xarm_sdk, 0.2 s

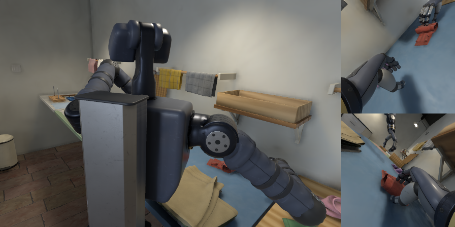R 497 -334 35, 39 48 -78, 35 71 61, 48, tips 15 15 125, 21 79 125, 4 78 125, -13 79 121, -27 81 109. L 551 15 103, 11 -14 -98, -59 79 -18, 40, tips 15 -19 124, 21 -74 126, 4 -74 125, -12 -75 122, -28 -77 109. Base. Camera -454 -217 556, 93 24 -27, 27 -96 5
right.set_servo_cartesian([497.0, -334.0, 34.8, 141.9, 6.4, 149.0])
right.set_gripper_position(429)
right.move_thumb(15.2, 14.9, 124.5)
right.move_index(21.4, 78.6, 125.1)
right.move_middle(3.9, 78.2, 125.2)
right.move_ring(-12.5, 78.9, 121.5)
right.move_little(-27.1, 81.2, 109.0)
left.set_servo_cartesian([550.6, 14.9, 102.8, -169.8, 0.0, -143.0])
left.set_gripper_position(354)
left.move_thumb(15.1, -19.2, 124.2)
left.move_index(20.7, -74.1, 125.7)
left.move_middle(4.1, -74.4, 125.0)
left.move_ring(-12.3, -74.8, 121.8)
left.move_little(-27.7, -76.7, 109.0)
base.move(0.0, 0.0, 0.0)

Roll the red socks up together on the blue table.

right.set_servo_cartesian([497.1, -334.1, 32.7, 141.9, 6.4, 149.0])
right.set_gripper_position(341)
right.move_thumb(15.2, 19.8, 124.5)
right.move_index(21.4, 73.7, 125.1)
right.move_middle(3.9, 73.3, 125.2)
right.move_ring(-12.6, 74.0, 121.5)
right.move_little(-27.1, 76.3, 109.0)
left.set_servo_cartesian([550.6, 14.8, 102.8, -169.8, 0.0, -143.1])
left.set_gripper_position(357)
left.move_thumb(15.2, -18.9, 124.2)
left.move_index(20.7, -74.2, 125.6)
left.move_middle(4.1, -74.4, 124.9)
left.move_ring(-12.3, -75.3, 122.1)
left.move_little(-27.6, -76.8, 108.9)
